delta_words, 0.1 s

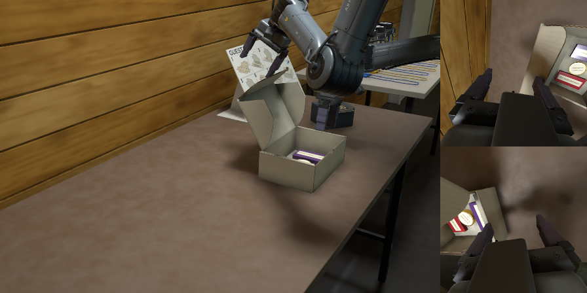R 344 523 1399, -12 98 -12, 53 17 83, 94. L 111 310 1340, -41 87 26, 74 48 -47, 89. Base. Camera 611, 0 39 92, 100 -1 0

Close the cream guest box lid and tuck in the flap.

R right 1 down 6 tipaway 1 tipright 1 L right 31 up 2 near 21 tipaway 2 cw 1 tipleft 3 open 1 B500500500
